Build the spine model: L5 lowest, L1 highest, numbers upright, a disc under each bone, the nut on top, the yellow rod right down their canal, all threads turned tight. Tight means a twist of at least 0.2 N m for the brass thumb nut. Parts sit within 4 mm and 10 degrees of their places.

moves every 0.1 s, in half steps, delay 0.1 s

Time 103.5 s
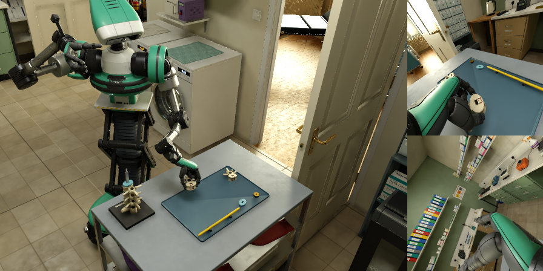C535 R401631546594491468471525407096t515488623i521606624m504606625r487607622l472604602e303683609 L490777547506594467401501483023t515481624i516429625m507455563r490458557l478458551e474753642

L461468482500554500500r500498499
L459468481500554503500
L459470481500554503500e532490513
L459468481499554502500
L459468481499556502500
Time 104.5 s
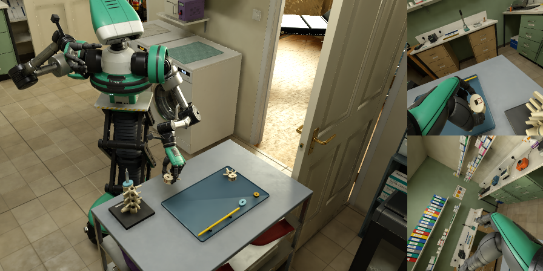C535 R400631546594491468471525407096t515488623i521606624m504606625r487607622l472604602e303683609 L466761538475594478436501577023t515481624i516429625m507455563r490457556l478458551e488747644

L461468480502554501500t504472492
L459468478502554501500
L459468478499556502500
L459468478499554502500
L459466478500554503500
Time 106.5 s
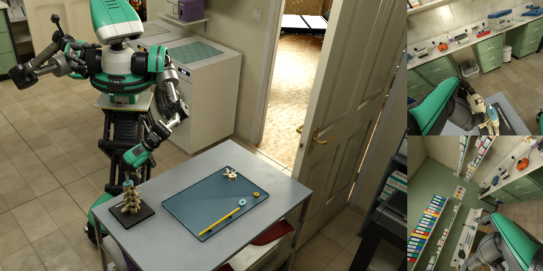C535 R401631546594491468471525407096t515488623i521606624m504606625r487607622l472604602e303683609 L430736523477594525575500566023t517481624i516429625m507455563r490457556l478458551e473717603

L500500500
L498500503499502502500
L493500510497504500500
L486502520495508497500
L478506528493512495500
L479512527495512497500
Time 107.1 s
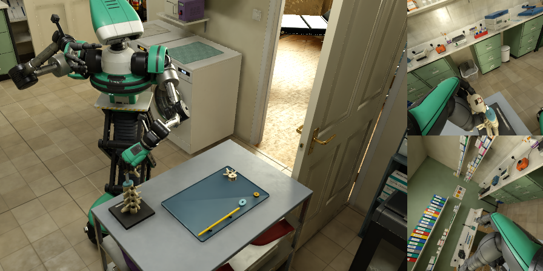C535 R401631546594491468471525407096t515488623i521606624m504606625r487607622l472604602e303683609 L427737527480595523579501562023t517481624i516429625m507455563r490457556l478458551e473721605

L488516514
L498522503
L500528500
L500536500
L500546500
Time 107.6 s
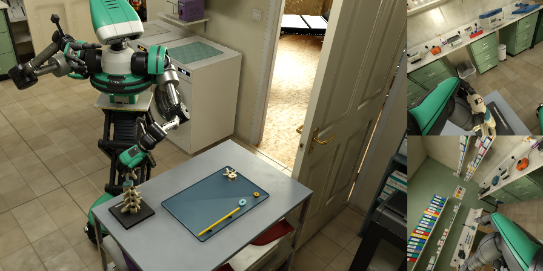C535 R401631546594491468471525407096t515488623i521606624m504606625r487607622l472604602e303683609 L426745528481595523580501560023t517481624i516429625m507455563r490457556l478458551e473724607

L499554502
L499560502
L500550500
L500532500
L500514500
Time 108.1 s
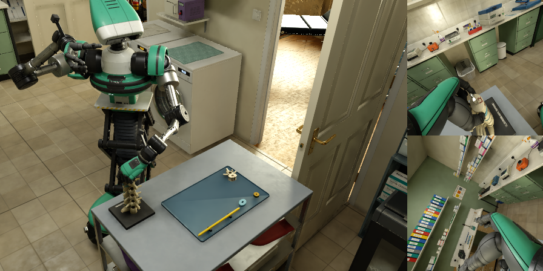C535 R401631546594491468471525407096t515488623i521606624m504606625r487607622l472604602e303683609 L426758528481595523580501560023t517481624i516429625m507455563r490457556l478458551e472728610

hold
L499500502
hold
hold
hold
L502498501t500478495i502521494
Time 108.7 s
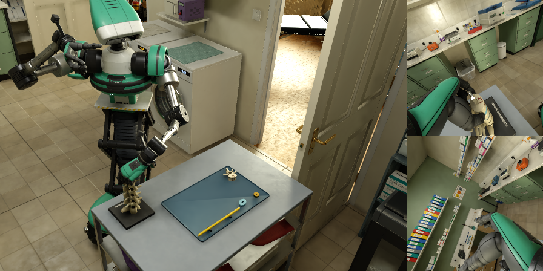C535 R401631546594491468471525407096t515488623i521606624m504606625r487607622l472604602e303683609 L426758529481595523580501560023t517481624i516429625m507455563r490457556l478458551e472729610

L502496501t500493499i500507499
L500494500t500501500i500499500
L501490498i500499500
L505480493t500501500i500499500
L510466485t500502500i500498500
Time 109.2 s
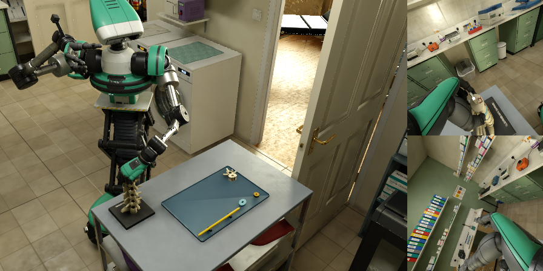C535 R400631546594491468471525407096t515488623i521606624m504606625r487607622l472604602e303683609 L426756528481595523580501560027t516483624i516426625m507455563r490457556l478458551e472727609

L521452471t500505500i500495500m500500502r500501501l500501501
L533448460t500507500i500492500m500501506r500500503l501502503
L551458462500492500500t499505500i499493500r500501505l501502505
L568478477500482500500m499500506r500503505
L587504498500468500500m499500506r500502505
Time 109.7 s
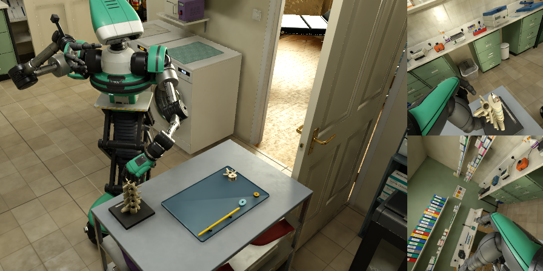C535 R400631546594491468471525407096t515488623i521606624m504606625r487607622l472604602e303683609 L438745520480595522576501565037t516489624i515418625m507456569r490459561l479461555e473717604

L599526518502458501500r500501504l500500502
L607536529502454501500
L606536530502454501500r500500502l500500502e572542575
L603538531502454504500r500500502l500500502e565532575
L601538530502454504500
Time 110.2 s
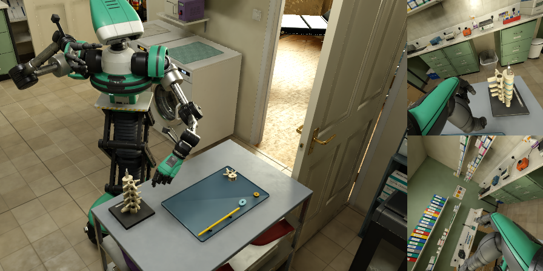C535 R401631546594491468471525407096t515488623i521606624m504606625r487607622l472604602e303684609 L465754526470595513543501590038t515490624i515418625m506456574r490460565l478461558e492729622

L603536528502452501500
L604538529502452501500
L604538529500454503500
L603538531500454503500
L603538531500454503500
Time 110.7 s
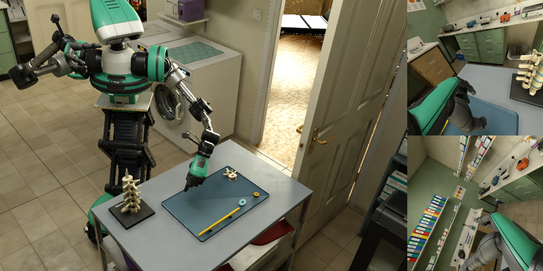C535 R401631546594491468471525407096t515488623i521606624m504606625r487607622l472604602e303683609 L494765533465593499499501600038t515490624i515418625m506456574r490460566l478461559e502733641

L601538530500454503500
L601538530502454501500
L601538530502452501500
L601538530499452502500
L601540530499454502500
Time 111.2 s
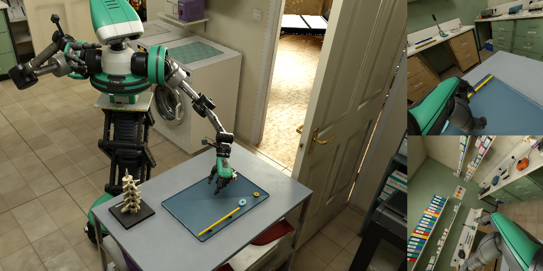C535 R401631546594491468471525407096t515488623i521606624m504606625r487607622l472604602e303683609 L525776542466592481452500588038t515489624i515418625m506456574r490460566l478461559e505735653

L600540531499454502500
L599538530499452502500
L595538528499454502500
L588536525499458502500
L565528519500468500500
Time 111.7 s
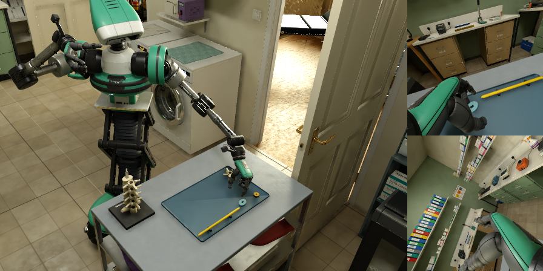C535 R401631546594491468471525407096t515488623i521606624m504606625r487607622l472604602e303683609 L549785548474591468423499563038t515489624i515418625m506456574r490460566l478461559e504737655

L541516512500480500500
L518508505501490498500
L504504501501496498500
L498500499
hold
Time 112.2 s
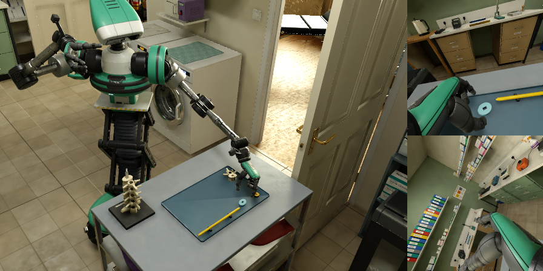C535 R401631546594491468471525407096t515488623i521606624m504606625r487607622l472604602e303683609 L555787550477591466417500555038t515489624i515418625m506456574r490460566l478461559e503737654

L498502499t500497500i500503500
L498510496500498500500t500495500i500505500
L496522492500494500500t500499500i500501500
L492536487500488500500t500492499i501508499m500500499r500500499
L491544484501486498500t500499500i500501500m500500501r500501500
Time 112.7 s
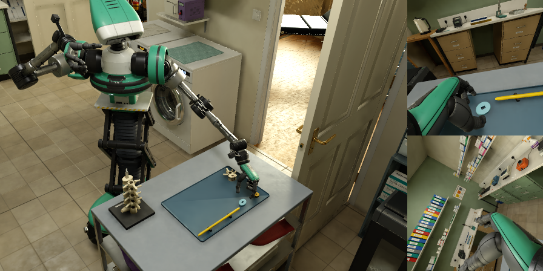C535 R401631546594491468471525407096t515488623i521606624m504606625r487607622l472604602e303683609 L554792548479591465414500551031t515486624i515422625m506456574r490460566l478461559e501739651

L492542487t500495500i500505500m501500500r500500499
L496532495498496499500t499501500i499498500m500500501r500500501
L500522500i500498500
L502512501
L500506500
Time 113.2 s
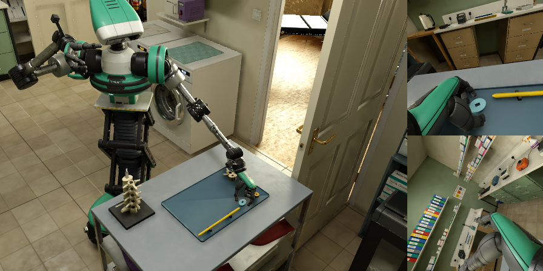C535 R400630546594491468471525407096t515488623i521606624m504606625r487607622l472604602e303683609 L553800546481591464412500548030t515484624i515422625m506456574r490460567l478461559e498740648

L499506502
Lr500500499
hold
Lt499501501
L500502500
L500500500
hold
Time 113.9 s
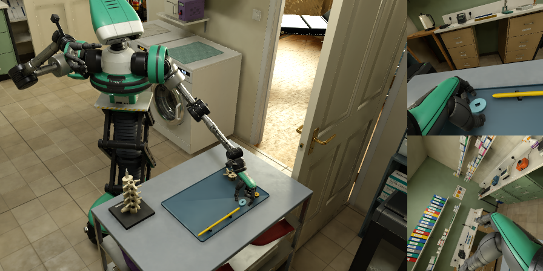C535 R400631546594491468471525407096t515488623i521606624m504606625r487607622l472604602e303684609 L553799546480591464412500548029t515484625i515422625m506456574r490460566l478461559e498740648

L499500502
hold
Lt499502500
Lt500498500i500502500
Lt500495500i500505500
hold
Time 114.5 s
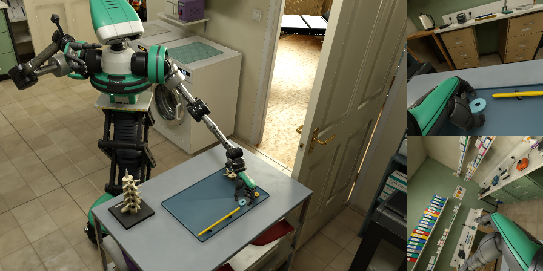C535 R400631546594491468471525407096t515488623i521606624m504606625r487607622l472604602e303683609 L553799546481591464412500548026t515482625i515425625m506456574r490460566l478461559e498740648

Lt500494499i500504500
Lt499495499i499504500
Lt499495500i499504500
Li500504500
Lt500497500i500505500
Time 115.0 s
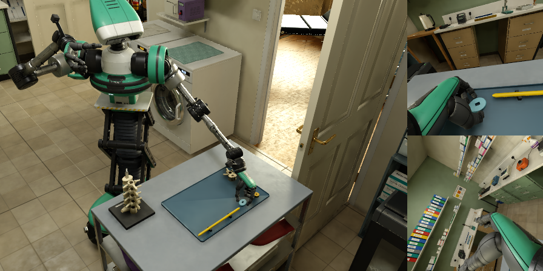C535 R400631546594491468471525407096t515488623i521606624m504606625r487607622l472604602e303683609 L553799546481591464412500548018t515476625i515429625m506456574r490460566l478461559e498740648

Lt500495500i500505500
Lt500496499i500503499
Lt500489498i501509498m500500498r500500498l501500499
Lt501483496i502515496m500500497r500500497l501500497
L500498500t501488497i502511497r500500497
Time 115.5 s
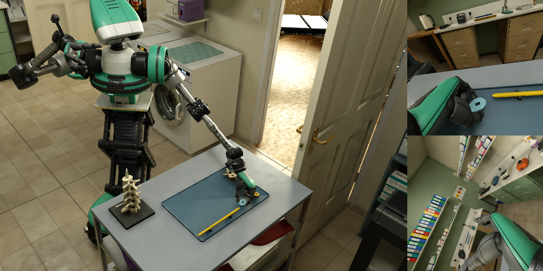C535 R400631546594491468471525407096t515488623i521606624m504606625r487607622l472604602e303683609 L553799546481591464412500548015t515474625i515431625m506456573r490460564l479461558e498740648

L500486500t500493498i501506498m500500497r500500497l501500497
L498468499m500500497r500500497
L488444499500502500500m500500497r500500497l500500498
L472430498m500500497r500500497l500500498
L440428495500506500500i501508499m500500497l500499498
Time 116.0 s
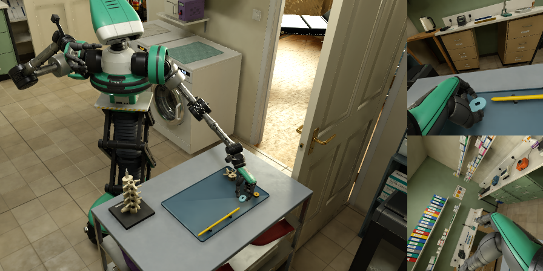C535 R401631546594491468471525407096t515488623i521606624m504606625r487607622l472604602e303683609 L550789546481591464412500548016t515474624i515431625m506456568r490460560l479461554e500740652

L411434491502508501500t501490498i501510498m500500497r500499498l500499498
L396438491502510501500t501489498i501512498m500500497
L392438490500510500500t501487497i501513497r500499498l500499499e494508515
L389440491502510501500t501485496i502515496m500499498l500499499
L390440489500510503500t501483496i502516496r499499499
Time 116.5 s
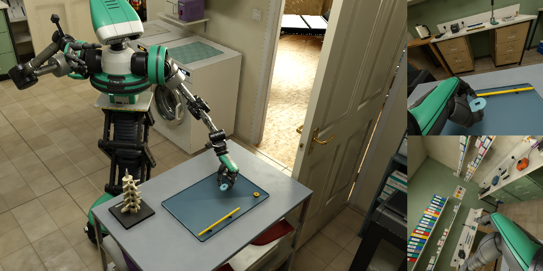C535 R401630546594491468471525407096t515488623i521606624m504606625r487607622l472604602e303683609 L520770544478592466417500556015t515474624i515432625m506456563r490459557l478459552e498743657

L390440489500510503500l500499499
L390438489502510501500r499498499
L389438491502512501500
L389438491499512502500
L392438490499510502500e490498459
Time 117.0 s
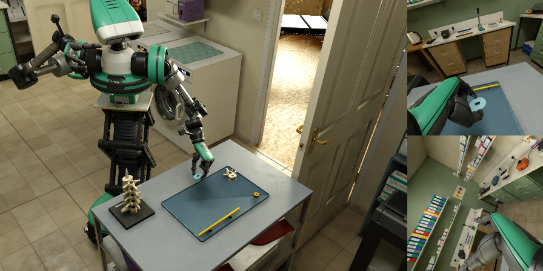C535 R401631546594491468471525407096t515488623i521606624m504606625r487607622l472604602e303683609 L494755541475591468422501562015t515473624i514431625m506455563r490457556l478458551e494745651

L392440490502510501500
L392442490502510501500
L392442490502510501500
L394452491502510501500
L396464491499510502500
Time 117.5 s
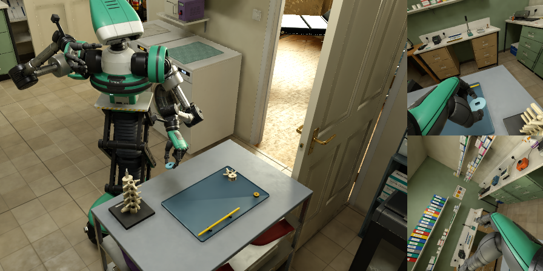C535 R401631546594491468471525407096t515488623i521606624m504606625r487607622l472604602e303684609 L464739539472592471427500569015t515473624i514431625m506455563r490457556l478458551e488743636

L398478492499508502500
L401488492500508500500
L405496492500508500500
L414502494502508501500e462496471
L437502495t501487496i503514496
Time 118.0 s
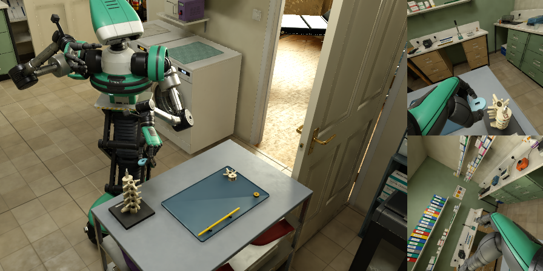C535 R400631546594491468471525407096t515488623i521606624m504606625r487607622l472604602e303684609 L436736537470592473433500574015t515473624i515431625m506455563r490457556l478458551e476743625

L463500496499502502500t501485496i503516496
L483500500499502502500t500487496i502514496
L494500501t500492498i501508498
Lt500494499i501507499
hold
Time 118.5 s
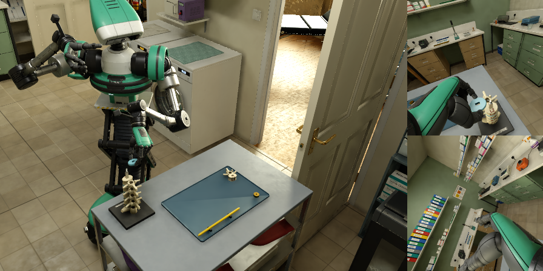C535 R401631546594491468471525407096t515488623i521606624m504606625r487607622l472604602e303683609 L433737536469591473434499575016t515475624i515431625m506455563r490457556l478458551e473743624

hold
L496500495l500500501
L490500490
L481500482500498500500
L474500474500496500500
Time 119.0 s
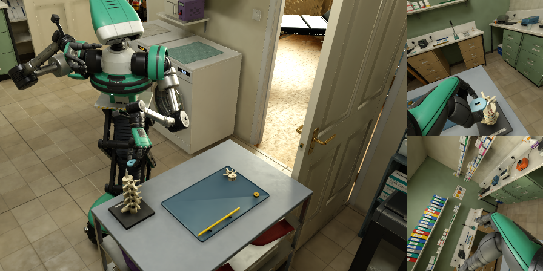C535 R401631546594491468471525407096t515488623i521606624m504606625r487607622l472604602e303683609 L430737533469591473433499574017t514475625i516431626m506455563r489457556l478458551e471742622

L474504477500496500500
L480510483t501492498i500506498
L490518493
L498524499
L502528501
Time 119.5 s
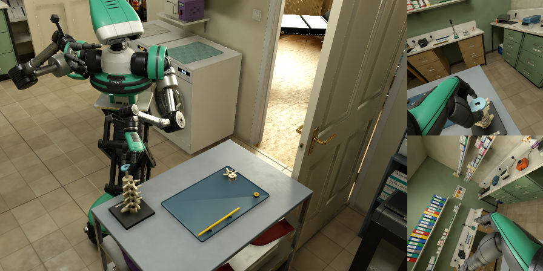C535 R401631546594491468471525407096t515488623i521606624m504606625r487607622l472604602e303683609 L426741530470591473432499573016t515474624i515431625m506455563r489457556l478458551e467742620

L502530501
L500538500
L500542500
L500534500
L500520500
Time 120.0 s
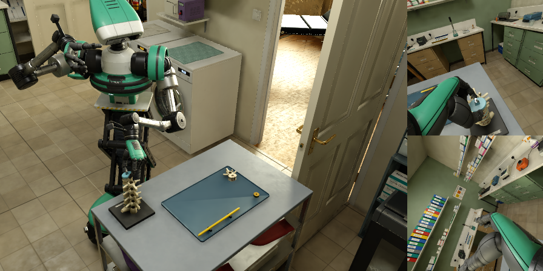C535 R400631546594491468471525407096t515488623i521606624m504606625r487607622l472604602e303683609 L426751530470591473432499573016t515474624i515431625m506455563r489457556l478458551e468745625

hold
hold
hold
hold
Lt501495499i501506499
L500496500t500498500i500502500
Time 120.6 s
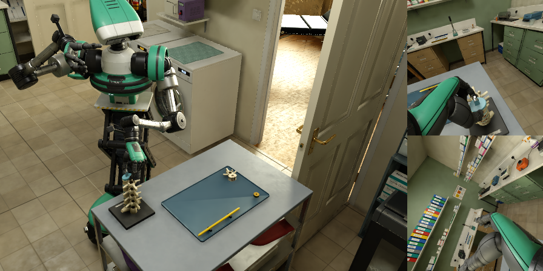C535 R400631546594491468471525407096t515488623i521606624m504606625r487607622l472604602e303683609 L426751530470591473432499573016t515474624i515431625m506455563r489457556l478458551e468746625

L500494500t500501500i500499500
L502492501t500501500i500499500
L505482506t500502500i500498500
L511468512t500502500i500497500e513492495
L524456522t500507500i500494500m500501502r500501502l500501501
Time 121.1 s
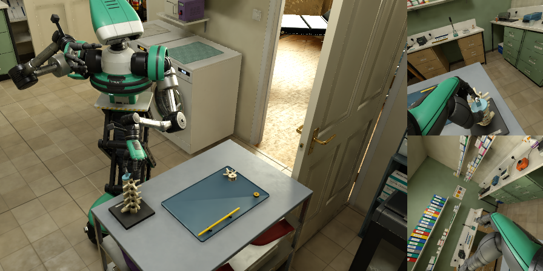C535 R400631546594491468471525407096t515488623i521606624m504606625r487607622l472604602e303684609 L427747531470591472432499573020t515477624i515428625m506455563r489457556l478458551e469745624

L537450534t500512500i500489500m500501506r501503503l501502503
L551456543500496500500t500511500m500502507r500502506l501502505
L564472548501490498500m500500506r500500504
L578502550501482498500m500500505r500500503l500500503
L584528547503476500500m500499504r500500502
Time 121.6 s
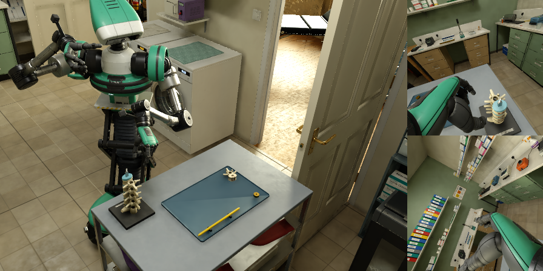C535 R400631546594491468471525407096t515488623i521606624m504606625r487607622l472604602e303683609 L445740544473591470425500566037t515489624i514417625m506457572r490459562l478460557e479746631

L590538546503472500500r500500502l500500502
L591542544502470497500r500500502e542508566
L590544546502470497500r500500502e541504568
L590542546501470498500r500500502
L590542546501470498500l501501501
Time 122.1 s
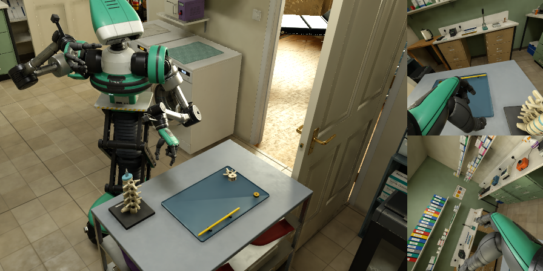C535 R401631546594491468471525407096t515488623i521606624m504606625r487607622l472604602e303684609 L467750555482592465411499545038t515489624i514417625m506456574r490459565l478460559e489748650

L590542546504470498500
L591542544504470498500
L591542544502468497500e514496561
L588544545501470498500e510496559
L588542545503470500500e504498554
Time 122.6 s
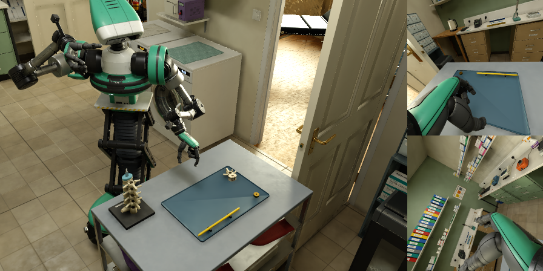C535 R400631546594491468471525407096t515488623i521606624m504606625r487607622l472604602e303683609 L493762567492592463402500519038t515489624i514417625m506456574r490459566l479461560e492748668

L590542546503470500500e498498545
L591542544502470497500e496498541
L589544543502470497500e496500534
L589542543503470500500e495500528
L589540543503470500500e494500523
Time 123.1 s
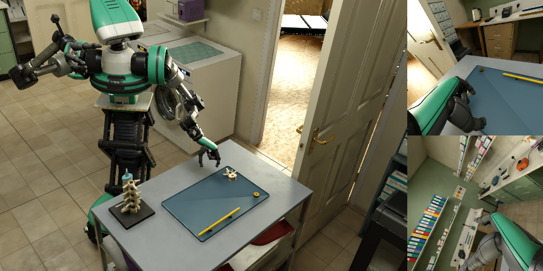C535 R400631546594491468471525407096t515488623i521606624m504606625r487607622l472604602e303684609 L518774579503593464400500491038t515489624i514417625m506456574r490459566l479461560e491748678

L588540545501470498500e496500517
L587540544501470498500e498500510
L578536538503474500500e498500503
L558526529503480500500e498500499
L536516518500488500500e501500498
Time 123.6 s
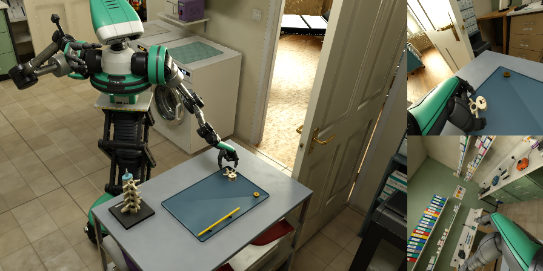C535 R401630546594491468471525407096t515488623i521606624m504606625r487607622l472604602e303683609 L540784590511594468406500467038t515489624i514417625m506456574r490459566l479461560e491748681

L516508509500494500500
hold
hold
hold
L502510497
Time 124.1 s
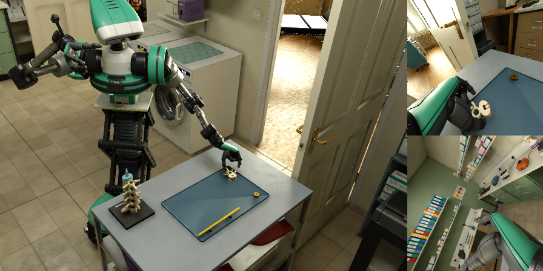C535 R400631546594491468471525407096t515488623i521606624m504606625r487607622l472604602e303684609 L542785591512594468407500464038t515489624i514417625m506456574r490459566l479461560e491748681

L505522493498498499500
L507538490
L508548489501498498500
L506546492
L502536497
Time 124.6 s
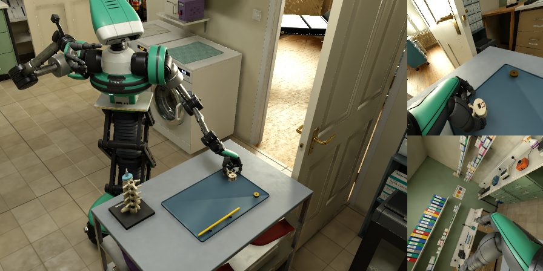C535 R401631546594491468471525407096t515488623i521606624m504606625r487607622l472604602e303684609 L544797589513594469407501463038t515489624i514417625m506456574r490459566l479461560e489750677

L500524500
L500512503
L499504502
hold
L500500500
